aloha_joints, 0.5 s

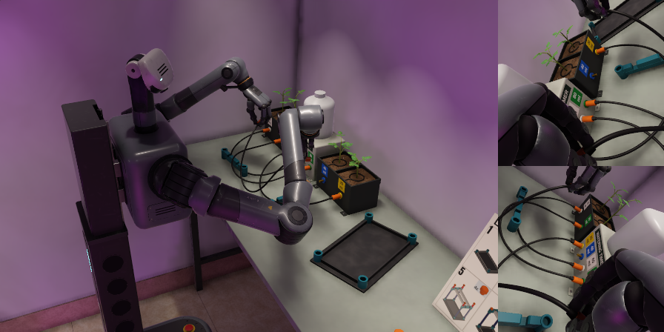R joints 55 42 -36 113 72 -81 0, 552 -12 202, 5 -2 -100, 40 92 0, 8, tips 17 34 123, 25 58 125, 6 59 125, -13 42 56. L joints 23 60 3 116 84 -88 -19, 537 294 201, 5 4 -100, -59 81 0, 8, tips 17 -32 124, 24 -56 125, 6 -58 125, -14 -43 57. Torso joints 590. Base. Camera -222 -1313 1060, 35 79 -51, 91 -41 -1
[0.396, 1.052, 0.054, 2.026, 1.475, -1.542, -0.331, 0.08, 0.017, -0.032, 0.124, 0.024, -0.056, 0.125, 0.006, -0.058, 0.125, -0.014, -0.043, 0.057, 0.952, 0.725, -0.622, 1.976, 1.254, -1.410, 0.007, 0.08, 0.017, 0.034, 0.123, 0.025, 0.058, 0.125, 0.006, 0.059, 0.125, -0.013, 0.042, 0.056, 0.590, 0.000, 0.000, 0.000]

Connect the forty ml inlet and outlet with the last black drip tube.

[0.629, 0.979, -0.100, 1.856, 1.601, -1.644, -0.629, 0.00, 0.019, -0.057, 0.114, 0.023, -0.044, 0.120, 0.006, -0.045, 0.119, -0.013, -0.043, 0.056, 1.067, 0.607, -0.657, 1.763, 1.387, -1.417, -0.319, 0.00, 0.019, 0.056, 0.115, 0.023, 0.047, 0.120, 0.006, 0.047, 0.119, -0.013, 0.042, 0.056, 0.590, 0.000, 0.000, 0.000]
